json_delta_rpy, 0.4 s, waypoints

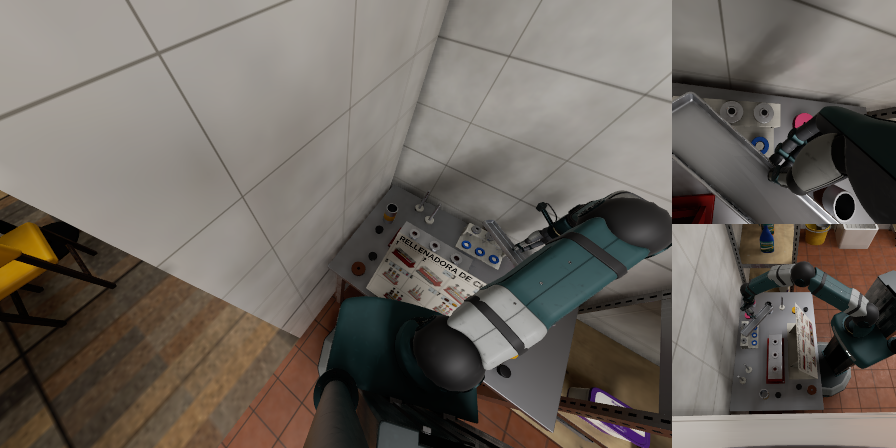R 502 -383 168, -25 50 -83, 40 -73 -56, 0, tips 15 40 124, 23 54 125, 5 53 125. Base. Camera 6 189 931, 49 12 -86, 24 -97 0

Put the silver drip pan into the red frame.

{"arm": {"position": {"x": 48.7, "y": 138.9, "z": 0.2}, "rotation": {"roll": 1.6, "pitch": 1.8, "yaw": 22.5}, "thumb": {"thumb_x": 1.3, "thumb_y": 16.9, "thumb_z": -6.9}, "index": {"index_x": -1.6, "index_y": -9.0, "index_z": -3.8}, "middle": {"middle_x": 0.0, "middle_y": -8.5, "middle_z": -4.1}}, "base": {"forward": 0.1, "left": 0.0, "turn_left": 0.0}}
